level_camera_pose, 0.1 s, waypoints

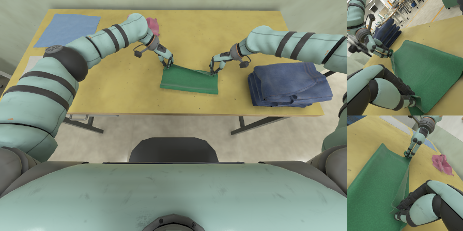R 201 485 394, -7 98 -19, -87 4 50, 0, tips 13 33 105, 18 44 106, 3 43 106. L -33 489 436, 7 100 -2, -98 7 19, 0, tips 11 -31 106, 18 -42 105, 4 -42 107. Base. Head 0 63. Camera 1326, 0 95 32, 100 0 0
R550621348493598481413504550000t500500500i500500500m500500500 L492622359507600498402507519000t500500500i500500500m500500500 B500500500 E500500

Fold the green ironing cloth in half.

R551624355496596472418513556000t504534480i498476487m502487492 L492626362504600499402504519000t506462478i497524486m501514491 B500500499 E500499
